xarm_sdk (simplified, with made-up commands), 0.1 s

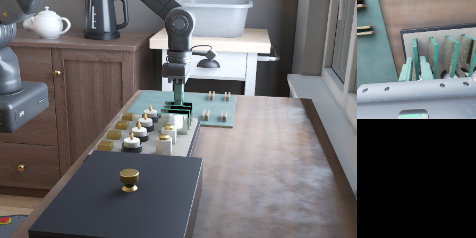R 620 -34 88, 0 0 -100, 1 -100 0, 15. Base. Camera 800 -1253 464, -14 94 -32, 99 15 1
arm.set_servo_cartesian([620.2, -33.6, 87.9, 179.9, 0.1, 0.6])
arm.set_gripper_position(120)
base.move(0.0, 0.0, 0.0)

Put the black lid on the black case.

arm.set_servo_cartesian([620.1, -33.6, 104.3, 179.8, 0.0, 0.7])
